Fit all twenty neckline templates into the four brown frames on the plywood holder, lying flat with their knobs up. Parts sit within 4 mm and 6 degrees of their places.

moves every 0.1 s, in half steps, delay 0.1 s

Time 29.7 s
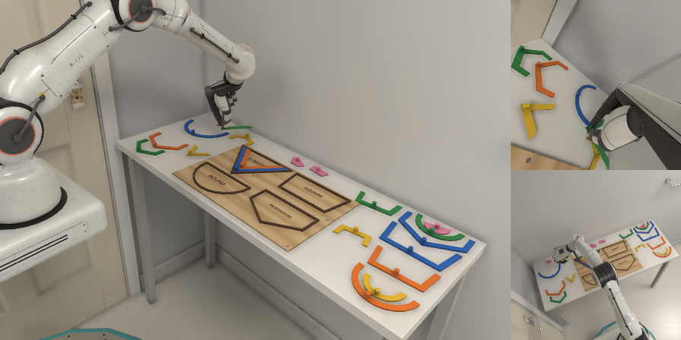C530 R480651593514598513442497581000t521553676i523580678m509564590r486560580l469559573e435538493

R544500403501502498500
R544500403500502500500
R545500406500502500500
R547502407501502498500
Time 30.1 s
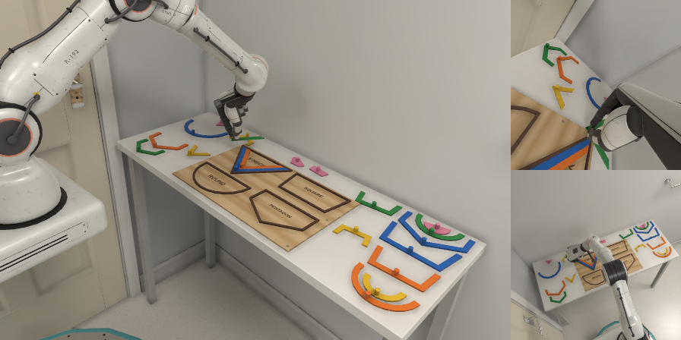C530 R490651572515598515443496582000t521553676i523580678m509564589r486560580l469559573e439530483

R545506406501504498500
R539512414
R530522434500502500500
R521530457
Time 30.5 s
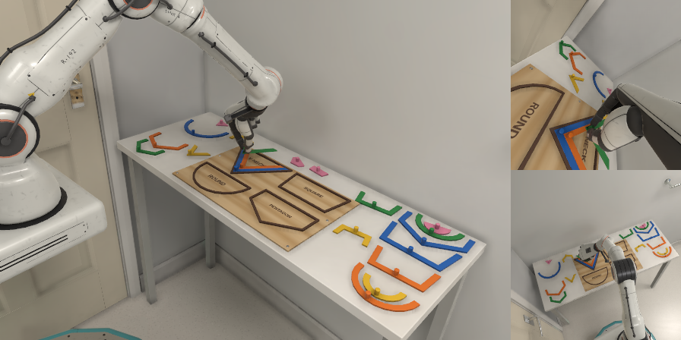C530 R500653553517597517445495583000t521553676i523580678m509564589r486560580l469559573e443527473

R509530482
R501522496
R498508499
R498500499501500498500
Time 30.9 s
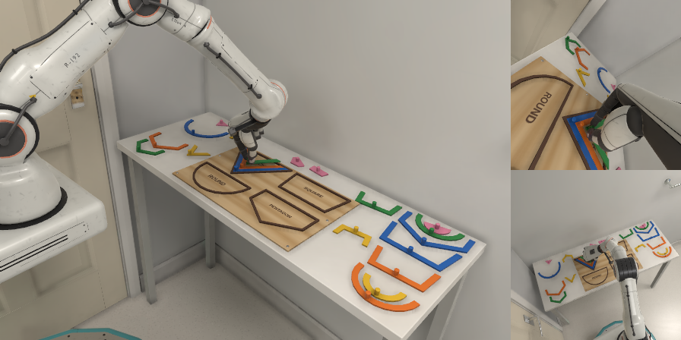C530 R502659550516597517445495584000t521553676i523580678m509564589r486560580l469559573e446530472

hold
hold
R498498499
Rt502510497i501491497r499501499
hold
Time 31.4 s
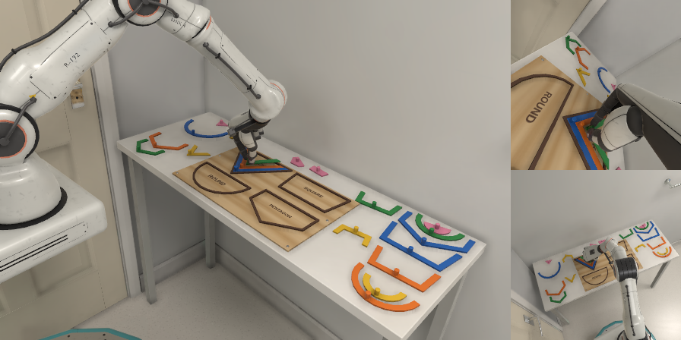C530 R502659550517597517445495584000t522553676i523580678m509564589r486560580l469559573e446530472

hold
R497500501
hold
R498498499
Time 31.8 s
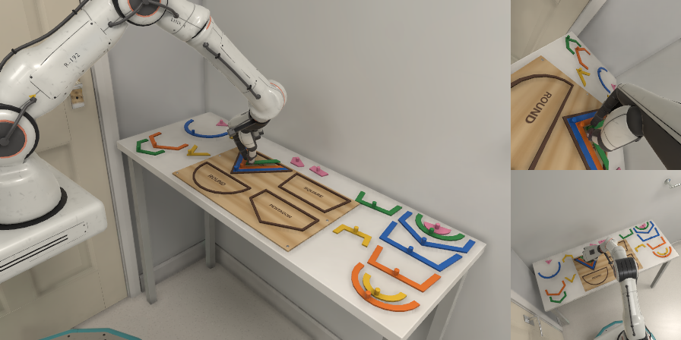C530 R501659550517597517445495584000t522553676i523580678m509564589r485561579l469559572e446530472

hold
hold
R497502497498498499500
R497504497498496499500
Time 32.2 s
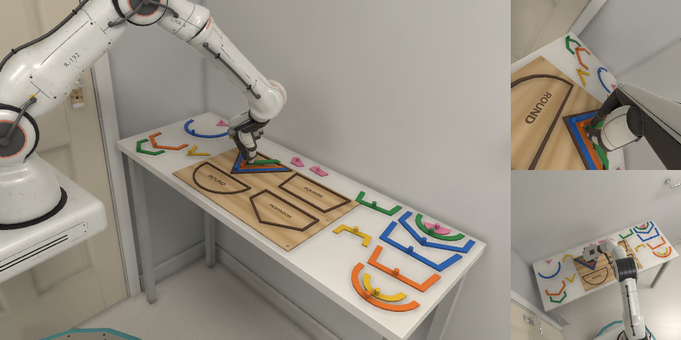C530 R501659550517597517445495583000t522553676i523580678m509564589r485561579l469559572e446530472

R499506497
R499506497500498500500
R497502497499500502500
R497498497499500504500
